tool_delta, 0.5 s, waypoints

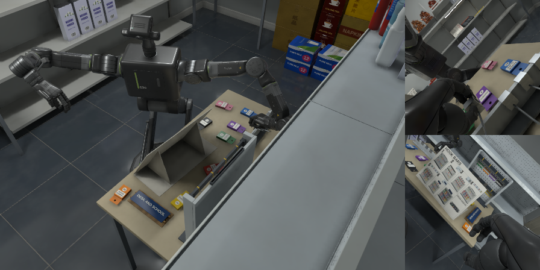R -629 933 1090, 7 100 -3, 91 -8 -40, 30, tips 15 37 124, 21 83 125, 0 83 126, -9 33 67, -19 34 61. L 289 1183 1211, -30 93 20, 58 35 -73, 10, tips 19 -55 117, 22 -83 126, 3 -78 127, -10 -33 67, -20 -34 60. Base. Camera 1279, 0 71 70, 100 0 0

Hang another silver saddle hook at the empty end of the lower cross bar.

R500499500500500500500t500501500i501500500m500500500r500500501l501500500 L394431486508508567490t500489493i500507500m500505499r500500500l501499500 B500500500
